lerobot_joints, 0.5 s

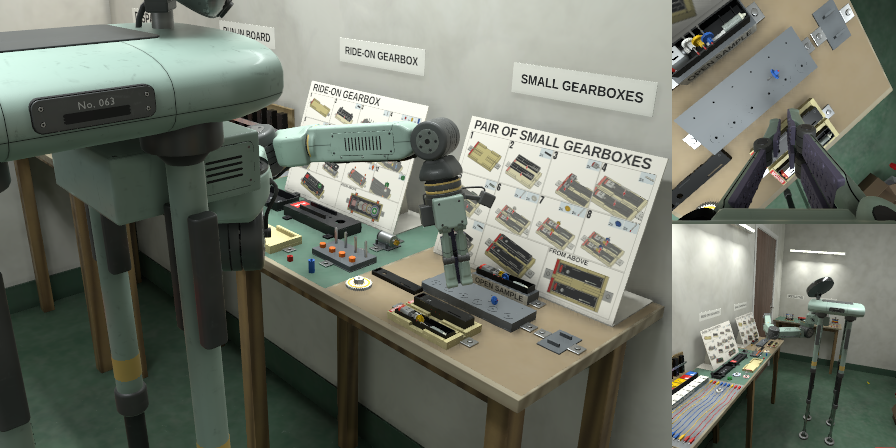R joints -55 92 77 123 76 85 -31, 622 -112 77, 0 -27 -96, -62 -75 21, 8. Torso joints 612. Base. Camera -261 -836 628, 59 71 -37, 77 -64 -1
{"j1.pos": -54.6, "j2.pos": 91.8, "j3.pos": 77.5, "j4.pos": 122.8, "j5.pos": 76.1, "j6.pos": 84.5, "j7.pos": -30.9, "grip.pos": 7, "t1.pos": 611.8, "forward.pos": 0.0, "left.pos": 0.0, "turn_left.pos": 0.0}

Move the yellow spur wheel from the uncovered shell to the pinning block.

{"j1.pos": -54.2, "j2.pos": 94.6, "j3.pos": 74.9, "j4.pos": 131.8, "j5.pos": 75.3, "j6.pos": 93.7, "j7.pos": -3.9, "grip.pos": 7, "t1.pos": 609.7, "forward.pos": 0.0, "left.pos": 0.2, "turn_left.pos": 0.0}
